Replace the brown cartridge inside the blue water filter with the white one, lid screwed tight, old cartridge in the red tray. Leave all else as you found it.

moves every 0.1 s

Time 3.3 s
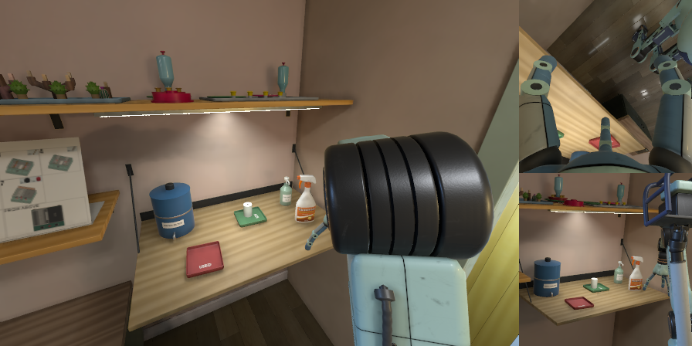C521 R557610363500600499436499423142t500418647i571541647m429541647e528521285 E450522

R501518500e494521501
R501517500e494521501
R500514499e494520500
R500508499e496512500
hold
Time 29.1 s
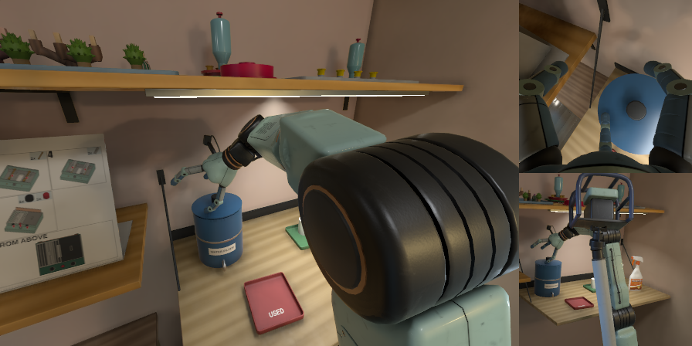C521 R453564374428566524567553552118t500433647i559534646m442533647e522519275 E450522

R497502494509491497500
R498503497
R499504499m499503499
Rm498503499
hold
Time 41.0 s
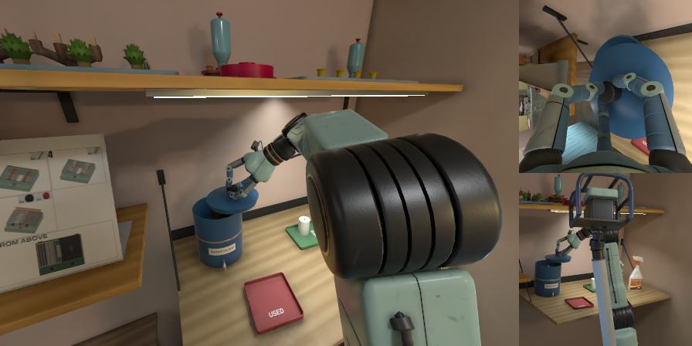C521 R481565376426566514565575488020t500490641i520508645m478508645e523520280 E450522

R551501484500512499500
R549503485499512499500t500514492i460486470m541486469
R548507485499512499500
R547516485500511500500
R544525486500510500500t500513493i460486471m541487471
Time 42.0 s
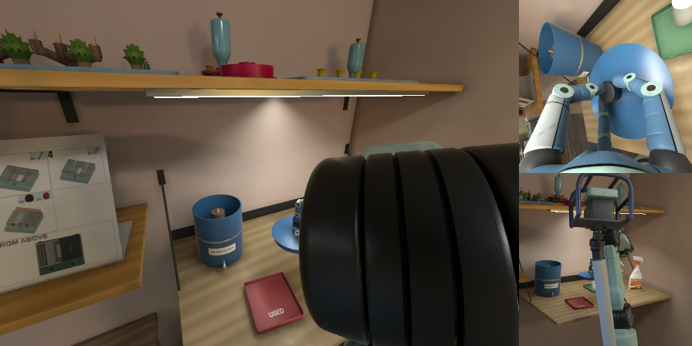C521 R526585363437566541555575464020t500491642i520508645m479508645e520519268 E450522

R533536490499508499500t500509495m538489474
R529534491499507499500i463489475
R525532492500506499500
R520528494500505500500
R515523495500504500500t500508495
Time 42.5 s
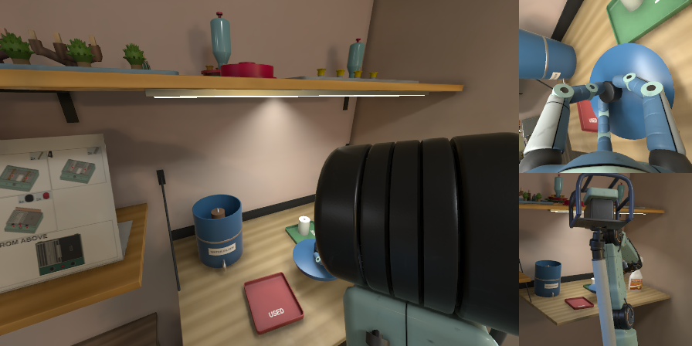C521 R543605358443566549550575457020t500490642i520508645m479508645e525519275 E450522

R509519497m538489475
R505516498t500508496
R502513500i461488474m539488473
R501511500t500509495i460488472m540488471
R500509500t500509495i462489474m539489473
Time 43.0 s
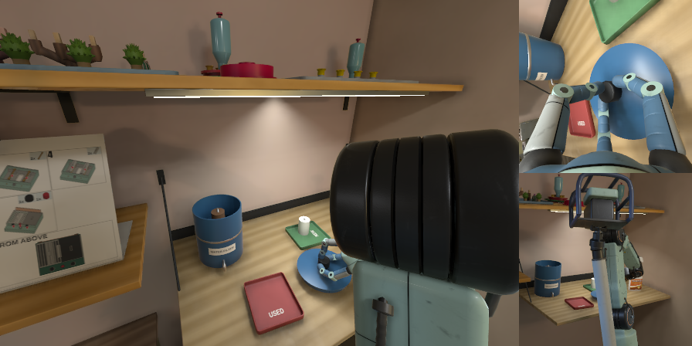C521 R546614357444566550550575456020t500490642i520508645m479508645e529519280 E450522

R500508499t500508496m539489474
R500505499i462490475
R500504500i461490474m539490473
R500504501499501500500t500509495i459489471m541488470
hold
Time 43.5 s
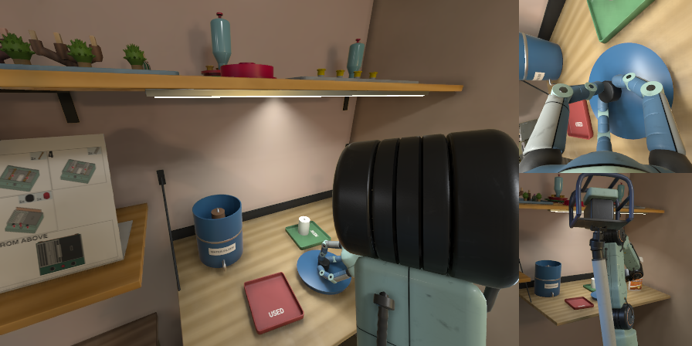C521 R546615357444566551549575456021t500489642i520508645m479507645e530519281 E450522

Rt500510495i459488470
R499504500t500508496i467487478m533488478
R499502500t500503499i488497495m512497495
R499501500t500499500i501501500m499501500
R500500500t500498500i502503500m498502500
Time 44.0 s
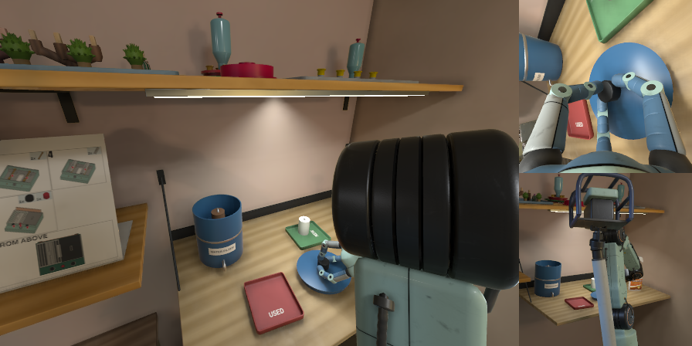C521 R546615357444566551549575456022t500488642i521507645m478507645e530519281 E450522

R500499500t500496500i503504500m496503500
R500492500t500479503i511511501m489510501
R498483501t500476504i512511501m489511501
R490472505500499498500t500483503i506507501m495507501
R481466510501498496500t500494501i501502500
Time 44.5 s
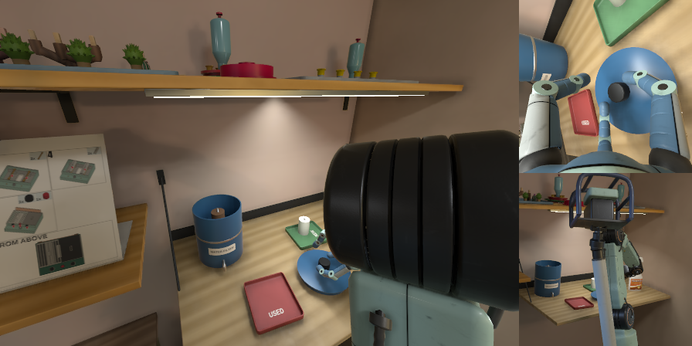C521 R545610358445566550549575456055t500466646i532517646m467517646e526519276 E450522

R470466516501498494500
R462469521501497493500
R457471522502497493500
R456472521502497492500m501501500
R456472519502497492500
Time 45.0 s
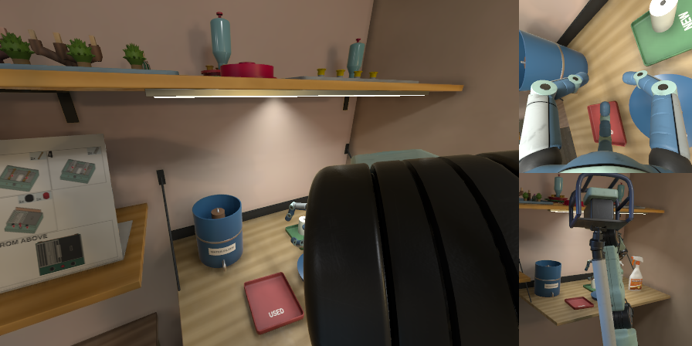C521 R526593367451572549561568460057t500464646i532518646m468518647e519518263 E450522

R456472518502497492500
R455472517502496493500
R454473515501496493500
R453475512501496492500
R451477510501496492500
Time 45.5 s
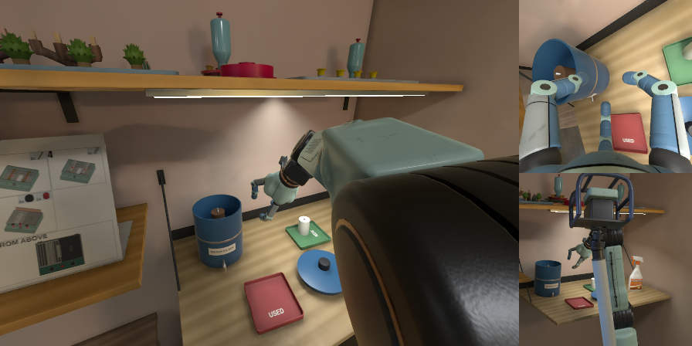C521 R499577377461579547575557467057t500464646i532518646m468519647e523518261 E450522

R448483508501496492500
R446490508501496492500
R448497506501496492500
R452500504501496493500
R464501503501497495500
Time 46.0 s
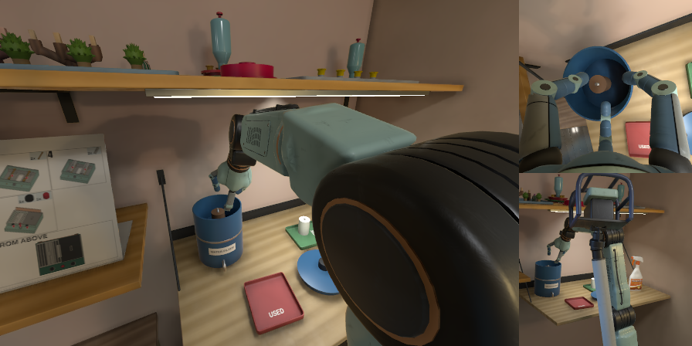C521 R474572380470583546585546473057t500464646i532518646m468519647e523518271 E450522

R476501502500498497500
R488501501500499499500
hold
hold
hold
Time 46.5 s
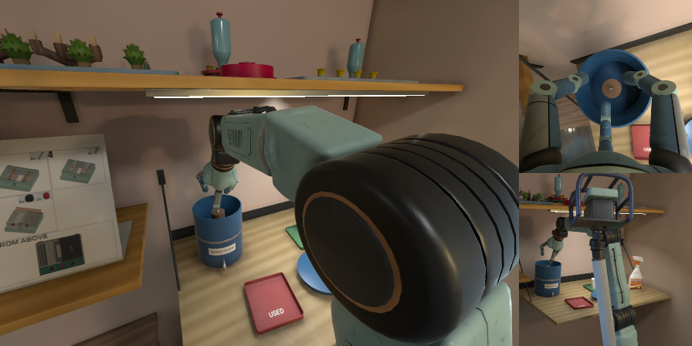C521 R465573381472584546587542475057t500464646i532518646m468519647e522519274 E450522

hold
R500506500495500497500
R500512501490499493500
R499517503485499490500
R499519503480499488500
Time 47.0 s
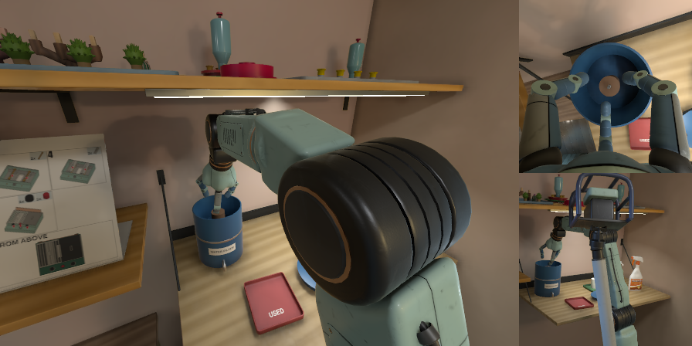C521 R465577381480592534591531471057t500464646i532518646m468519647e518522282 E450522

R499519503478500487500
R498519502479500487500
R499521501483500490500
R500523501489500493500
R500521500494500497500
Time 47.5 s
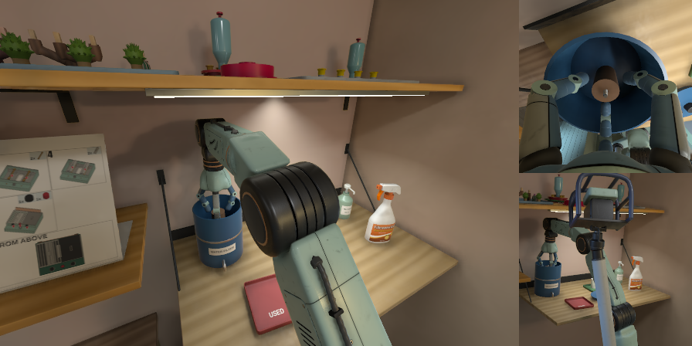C521 R465589381499600502594501466057t500464646i532518646m468519647e508535304 E450522

R500518500498500499500
R500510500
R500503500
hold
hold
hold
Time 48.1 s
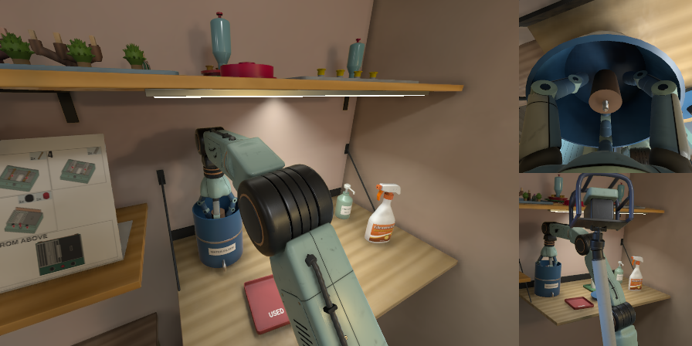C521 R465594381500600500594500466057t500464646i532518646m468519647e507536305 E450522

Rt500511500i490494500m510494500
hold
Rt500511500i490494500m511494500
Rt500503499i495497498m506496498
Rt500513494i483491491m519489490
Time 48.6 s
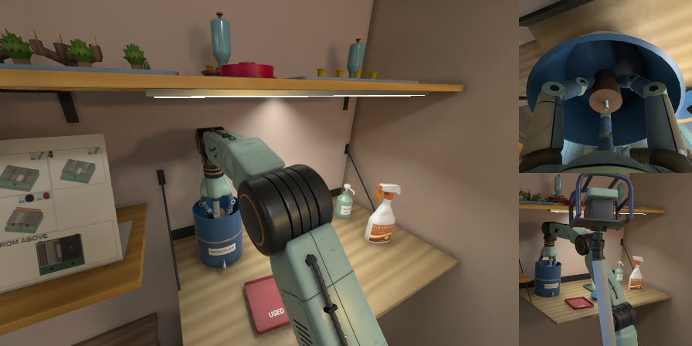C521 R465594381500600500594500466037t500474646i522512646m476514647e507536305 E450522

Rt500521489i474485484m528483482
R500497500t500521490
R500493500t500523488i472484482m530483480
R501488500t500526487i469482479m533481477
R501484500t500528484i466481475m536479473
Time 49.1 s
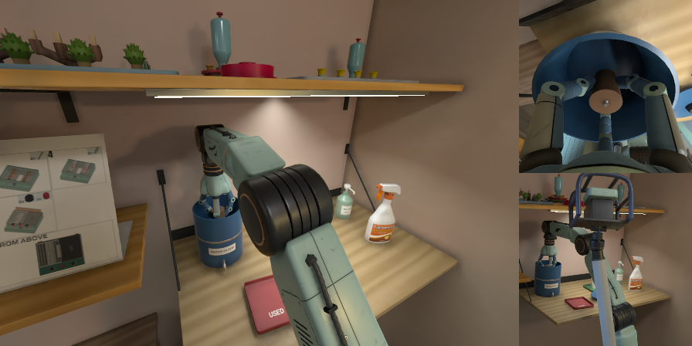C521 R465591381500600500594500466033t500476645i521512645m478512646e507536305 E450522

R501484500
R501483500m536480473
R501487500i466480475
hold
hold
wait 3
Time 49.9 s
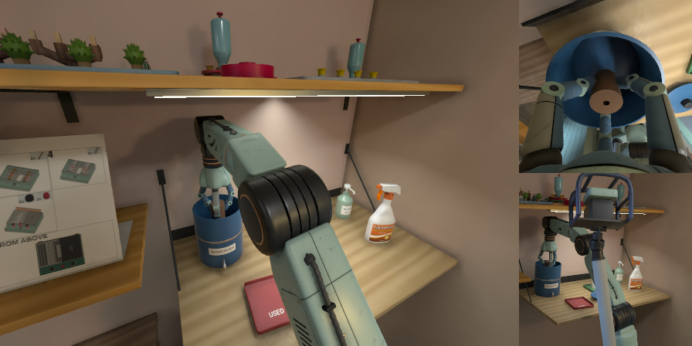C521 R465586381500600500594500466033t500476645i521512645m478512646e507536305 E450522

R501490500
R501481500
R501474499
R501472499500500501500
R502477499499500506500
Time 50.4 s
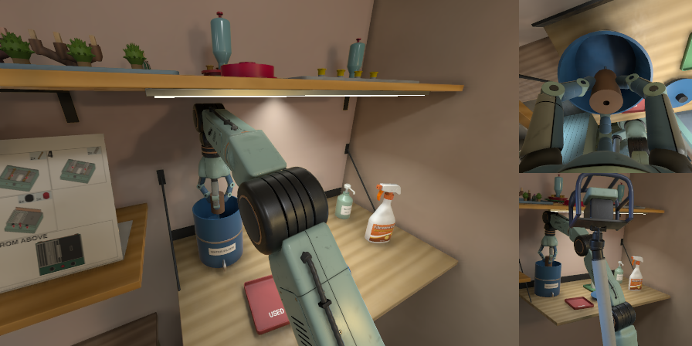C521 R465577381500600500594500466033t500476645i521512645m478513646e507538308 E450522

R504484500499500512500
R506491500499500520500
R506498500498500525500
R509496500497501527500
R513493499497501527500
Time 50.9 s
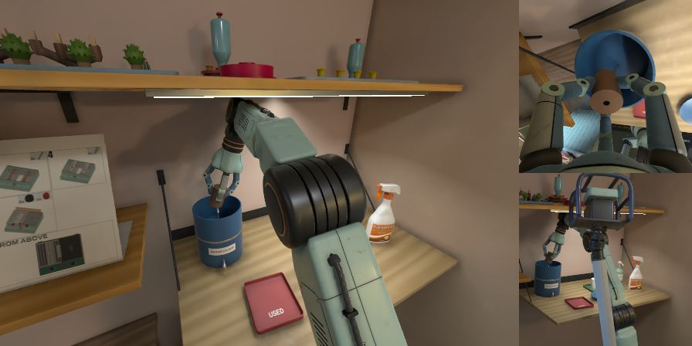C521 R467572381463593496587534465033t500476645i521512645m478513646e516530302 E450522

R521491489498502524500
R528492478497503519500
R529495472497503510500
R527499471497503502500
R525502471497503497500
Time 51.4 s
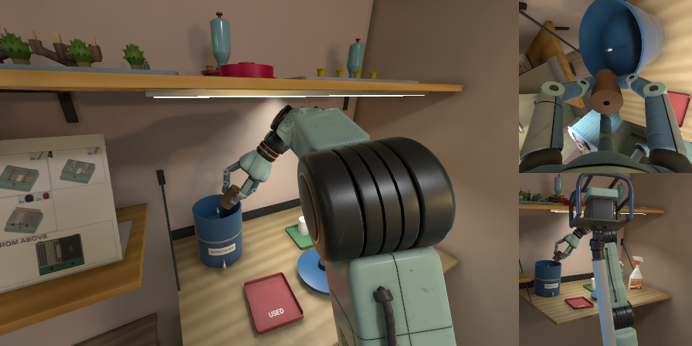C521 R480568370438579495573555458033t500476645i521512645m478513646e523522286 E450522

R524503472498503494500
R519507477499502490500
R514512482499501487500
R510515487500501484500
R508515489500501482500
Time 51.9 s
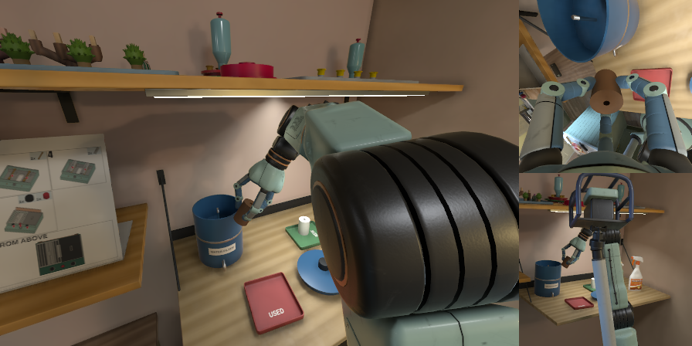C521 R490574358454589496580540454033t500476645i521512645m478513646e523519273 E450522

R506514491501501480500
R505514492501501479500
R508520490501501484500
R512528486501502490500
R515535481500502492500
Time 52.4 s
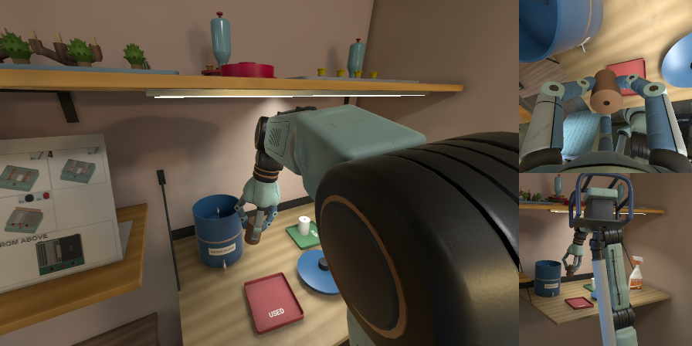C521 R496585352483599499587514453033t500476645i521512645m478513646e524518268 E450522

R517542479500502491500
R517542480500503492500
R515538482500503493500
R512533485500502494500m536480474
R509528489500501495500
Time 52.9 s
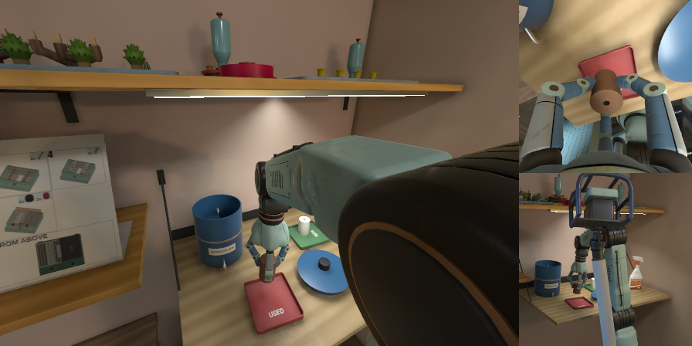C521 R504605343496600499586503449033t500476645i521512645m478513646e525517262 E450522

R506524493
R504518496501500498500
R502514498
R500512498
R500510500
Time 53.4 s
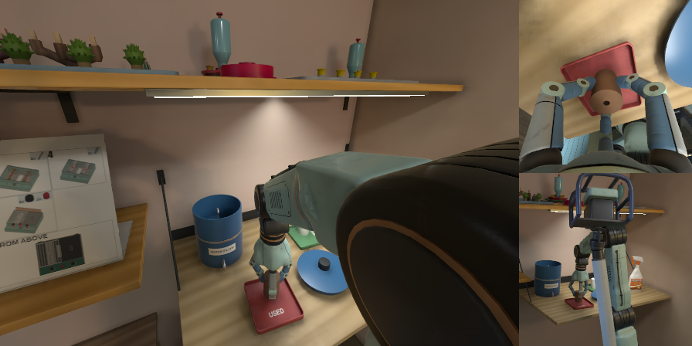C521 R507617340500600500586500449033t500476645i521512645m478513646e525517263 E450522

R500509500
R500505500
hold
R500503500
hold
Rt500521490i472484483m529484482
R500502500t500507497i490494496m511494496
R500500500t500499500i501500500m499500500
Rt500497500i502501500m498501500
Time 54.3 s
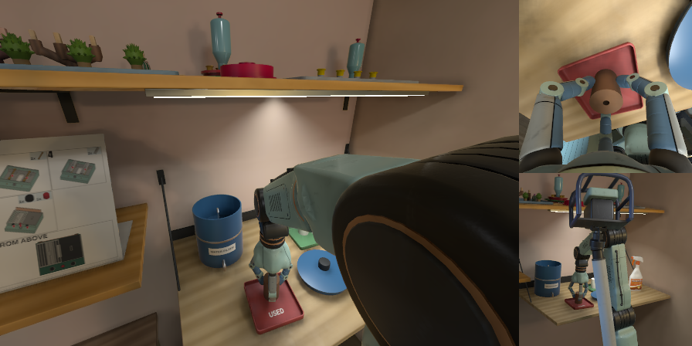C521 R507618340501600500586500449037t500474645i523513646m477514646e525517264 E450522

R500499500t500496500i503502500m496502500
R500493500t500490501i508505501m492505501
R500485500i508506501m492505501
R500476500t500494501i506504500m495503500
R501472501499501500500i502502500m498501500
